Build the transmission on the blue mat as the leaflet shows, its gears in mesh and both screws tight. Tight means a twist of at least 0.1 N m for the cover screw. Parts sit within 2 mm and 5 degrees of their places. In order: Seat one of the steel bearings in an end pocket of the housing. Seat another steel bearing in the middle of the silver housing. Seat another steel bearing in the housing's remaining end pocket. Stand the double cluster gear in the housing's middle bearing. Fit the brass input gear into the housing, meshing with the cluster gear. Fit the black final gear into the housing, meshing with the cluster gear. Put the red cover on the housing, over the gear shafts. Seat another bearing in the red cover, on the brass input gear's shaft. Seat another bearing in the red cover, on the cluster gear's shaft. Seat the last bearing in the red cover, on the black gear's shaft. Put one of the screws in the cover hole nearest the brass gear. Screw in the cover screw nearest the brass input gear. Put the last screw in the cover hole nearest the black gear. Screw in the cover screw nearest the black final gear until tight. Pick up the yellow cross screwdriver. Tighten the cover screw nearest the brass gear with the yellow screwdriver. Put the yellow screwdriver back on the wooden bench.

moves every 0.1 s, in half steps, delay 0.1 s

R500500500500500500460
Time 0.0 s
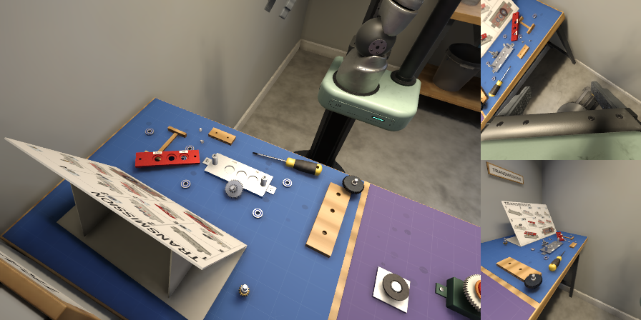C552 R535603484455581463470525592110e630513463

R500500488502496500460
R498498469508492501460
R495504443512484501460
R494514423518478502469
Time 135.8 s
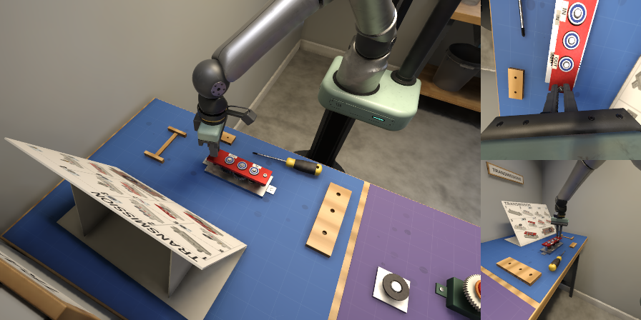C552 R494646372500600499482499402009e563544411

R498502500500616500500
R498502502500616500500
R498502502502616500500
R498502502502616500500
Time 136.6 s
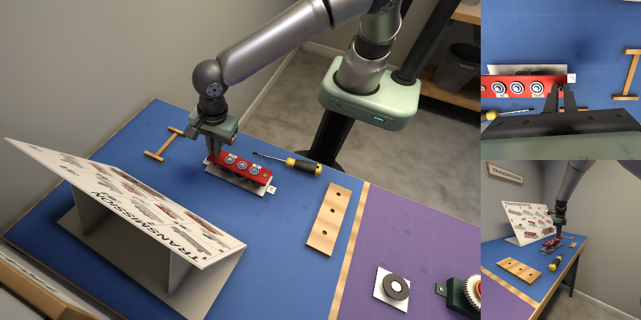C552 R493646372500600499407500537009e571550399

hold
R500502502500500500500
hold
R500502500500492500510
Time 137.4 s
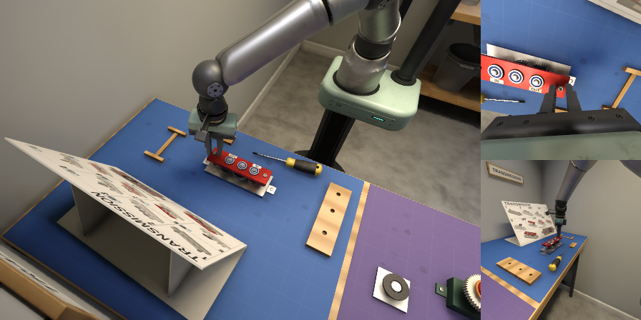C552 R493646372500600500401500511017e570549401

R500498500500384500500
R500500500500382500500
R500500500500384500500
R500500500500384500500
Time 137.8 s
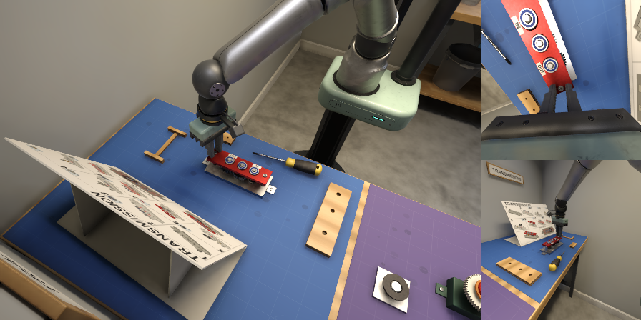C552 R493646372500600500430500429017e566546407

R500500500500384500500
R500500500500384500500
R500500500500384500500
R500500500500384500500
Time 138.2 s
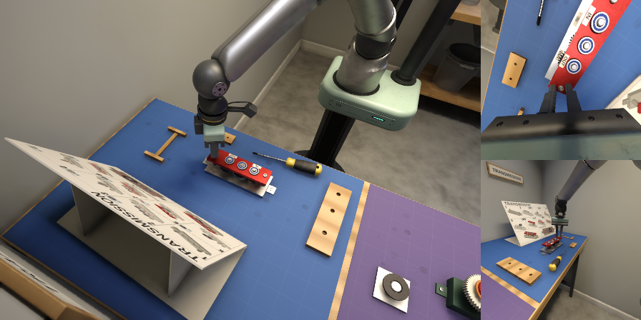C552 R493646372500600500511500401017e561544413

R500500500500384498500
R500500500500384498500
R500500500500382500500
R500500500500384500500
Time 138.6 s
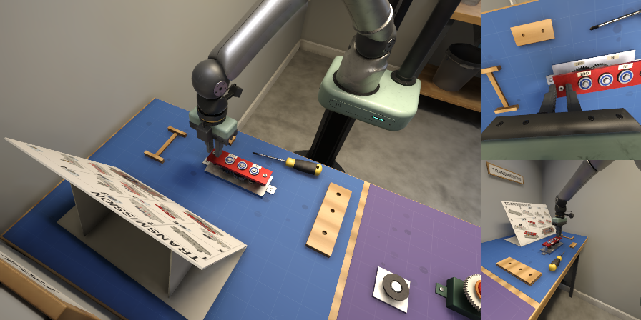C552 R493646372500600500590500457017e557544420

R500500500500384500500
R500502500500384500500
R500500500500384500500
R500500500500384500500
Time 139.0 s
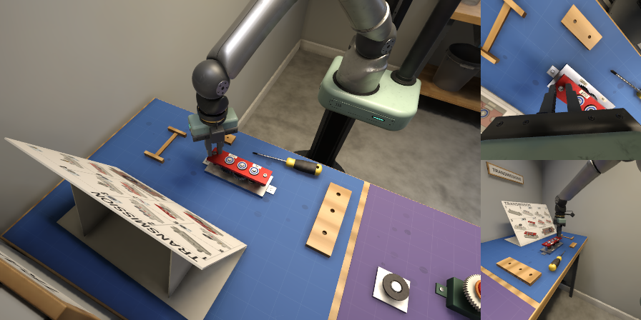C552 R493646372500600500590500543017e552544425

R500500500500384500500
R500502500500384500500
R500502500500384500500
R500502500498400500483
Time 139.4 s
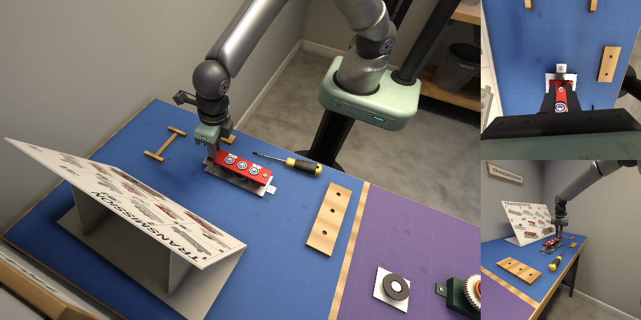C552 R493646372500600500523500597017e548546431

R500500500498482500500
R500502500500572500500
R500502500500610500500
R500502500500616500500
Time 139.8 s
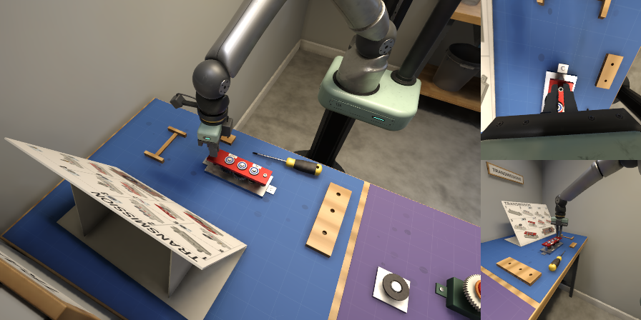C552 R493646372500600500529500596009e547546432

R500502500500616500500
R500502500500616500500
R500502500500618498500
R500502500500618498500
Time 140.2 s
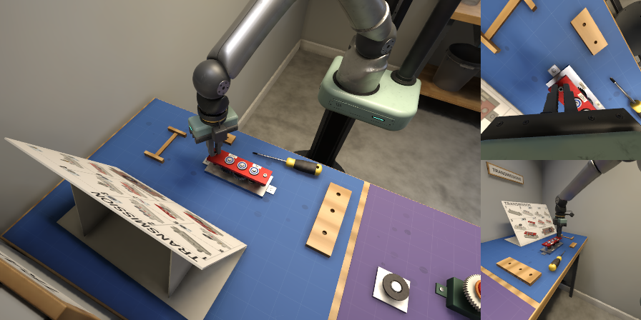C552 R493646372500600500593500537009e552544426

R500502500500616500500e517498478
R500502500502616500500
R498502500502616500500
R498502500500616500500
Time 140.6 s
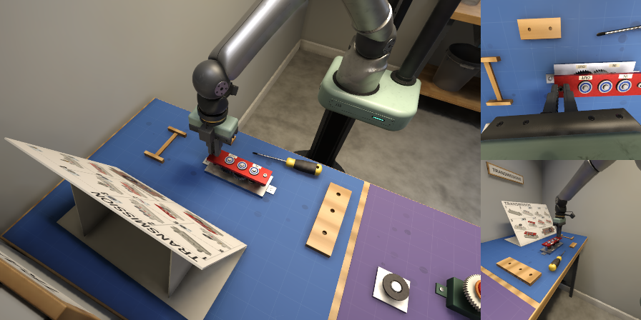C552 R494646372500600500592500460009e556544421

R498502500500616500500
R498502500500616500500
R498502500500616500500
R498502500500618500500
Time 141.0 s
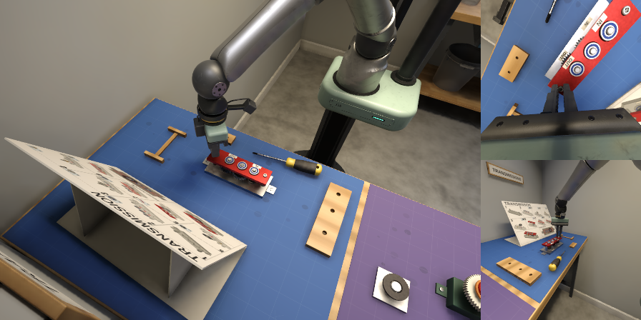C552 R494647372501600500516500401009e560544415

R498502500502618500500
R498502500502616500500
R498500500500616502500
R498500500500616502500
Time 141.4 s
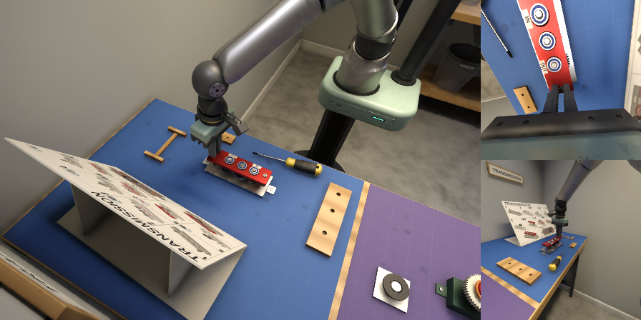C552 R494647372501600500432500426009e565546408

R498500500500616500500
R498502500500616500500
R498500500502616500500
R500500500502608500500
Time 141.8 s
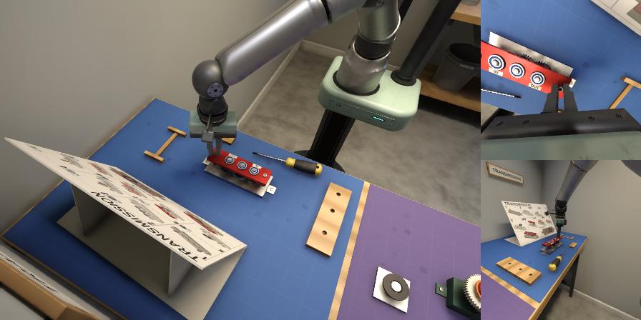C552 R493647372500600500400500507009e569548402

R500500500500566502500
R500500500500522502500
R500500500500504500500
hold
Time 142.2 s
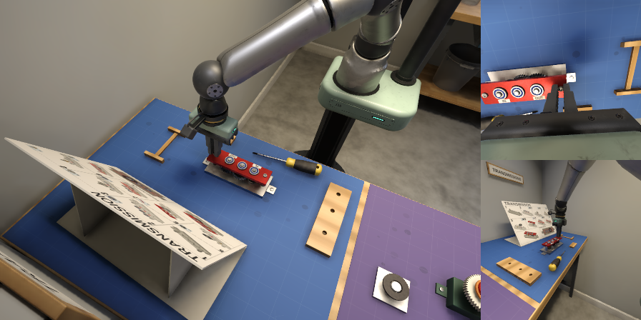C552 R493647372500600500411500546009e572550398

R500500500500492500510
R500500500500450500509
R500498502500406500500
R500496502500386500500
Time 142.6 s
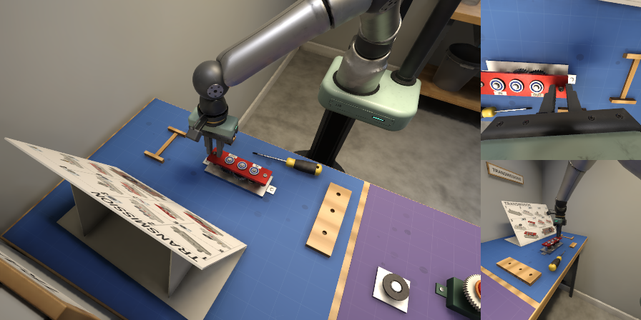C552 R494647372500600500405500531018e571549399

R500498500500384500500
R500498500500384500500
R500500500500384500500
R500500500500382500500
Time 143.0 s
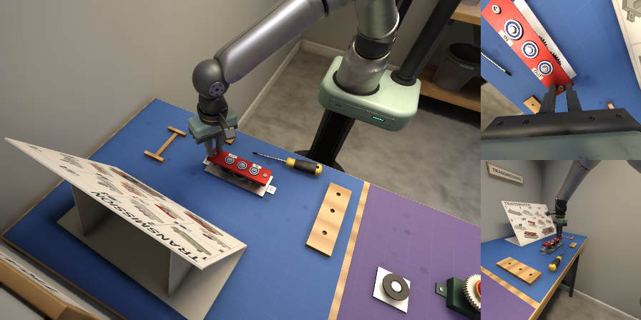C552 R493646372500600500422500437018e567546406

R500500500500382500500
R500500500500384500500
R500500500500384500500
R500500500500384500500
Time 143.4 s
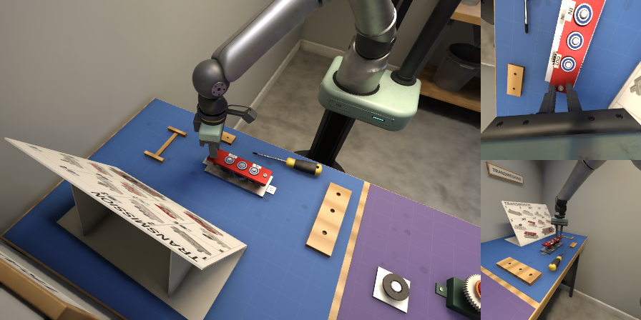C552 R493646372500600500501500400018e562544412

R500500500500384500500
R500500500500384500500
R500500500500384500500
R500500500500384500500
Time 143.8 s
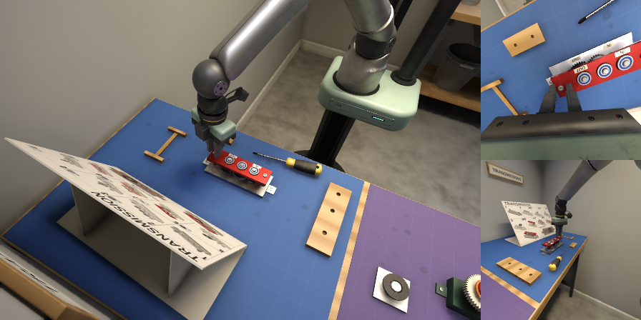C552 R493646372500600500578500438018e558543418

R500500500500384500500
R500500500500384500500
R500502500500384500500
R500502500500384500500
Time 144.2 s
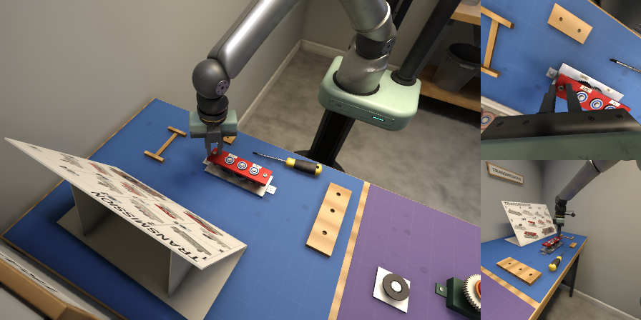C552 R493646372500600500597500522018e553544424

R500500500500384500500
R500500500500384500500
R500502500500384500500
R500504500500384500500
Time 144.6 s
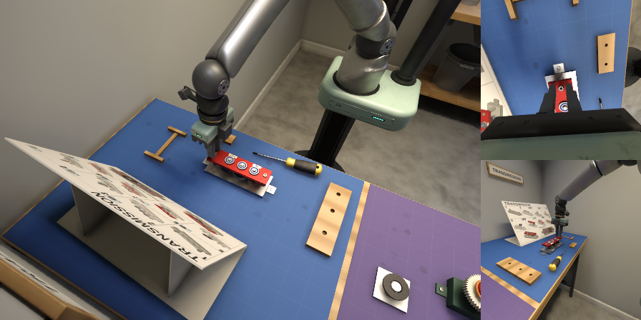C552 R493646372500600500553500585018e549545430

R500502500500400500482
R500502500500482500500
R500502500500570500500
R500502500500610500500
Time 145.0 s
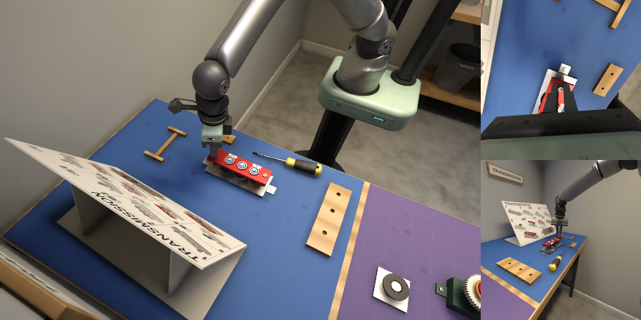C552 R493647372500600500508500600009e545547434

R500502500500618500500
R500502500500618500500
R500502500500618500500
R500502500500618500500
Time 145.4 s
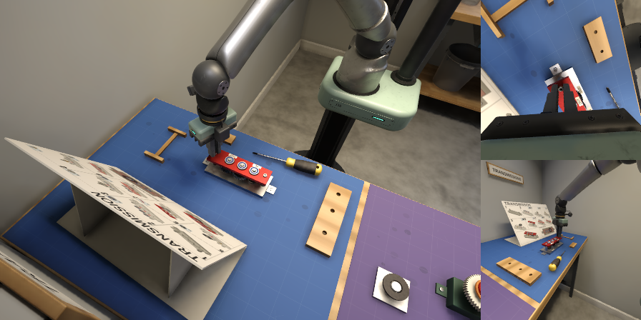C552 R493647372500600500576500565009e550545428

R498502500500616500500
R498502500502616500500
R498502500502616500500
R498502500500616500500
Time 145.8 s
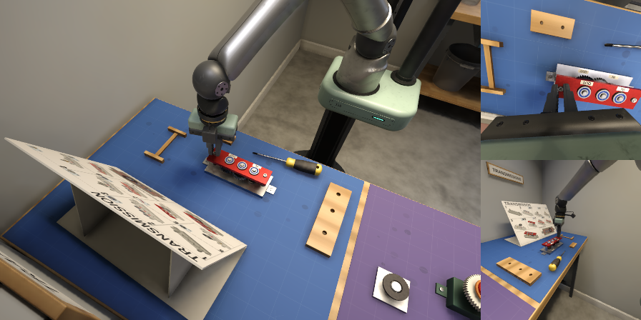C552 R494647372500600500596500471008e555544422

R498502500500618500500
R498502500500616500500
R498502500500616500500
R498502500500616500500
